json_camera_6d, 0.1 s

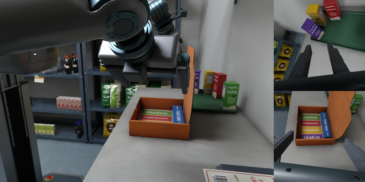R 42 -15 467, 27 35 90, 94 10 -32, 128. L 200 -139 897, 49 62 62, 28 56 -78, 40. Base. Camera 1166, 0 -96 -28
{"right": {"position": [0.042, -0.015, 0.467], "rotation": [0.196, -0.934, 0.300, 0.944, 0.097, -0.316], "gripper": 0.128}, "left": {"position": [0.200, -0.139, 0.897], "rotation": [0.829, -0.550, -0.101, 0.277, 0.561, -0.780], "gripper": 0.040}, "base": [0.000, 0.000, 0.000]}

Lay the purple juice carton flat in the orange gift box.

{"right": {"position": [0.042, -0.015, 0.467], "rotation": [0.196, -0.933, 0.300, 0.944, 0.097, -0.316], "gripper": 0.128}, "left": {"position": [0.254, -0.155, 0.934], "rotation": [0.638, -0.741, 0.209, 0.649, 0.371, -0.664], "gripper": 0.040}, "base": [0.000, 0.000, 0.000]}
